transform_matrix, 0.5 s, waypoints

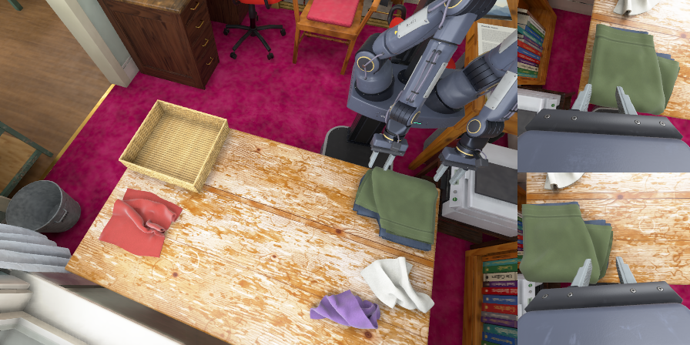R 435 -89 945, 42 0 -91, 1 -100 0, 45. L 435 149 945, 43 0 -90, 1 -100 0, 45. Base. Camera 956 -389 1837, -39 -14 -91, -26 96 -4
right matrix: 0.906 0.010 0.423 0.435 0.009 -1.000 0.005 -0.089 0.423 -0.001 -0.906 0.945; gripper: 0.045
left matrix: 0.902 0.006 0.431 0.435 0.007 -1.000 -0.001 0.149 0.431 0.004 -0.902 0.945; gripper: 0.045
base: 0.000 0.000 0.000

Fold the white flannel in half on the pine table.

right matrix: 0.907 0.011 0.421 0.438 0.009 -1.000 0.006 -0.090 0.421 -0.002 -0.907 0.943
left matrix: 0.904 0.006 0.428 0.438 0.007 -1.000 0.000 0.148 0.428 0.003 -0.904 0.943
base: 0.105 -0.053 0.162
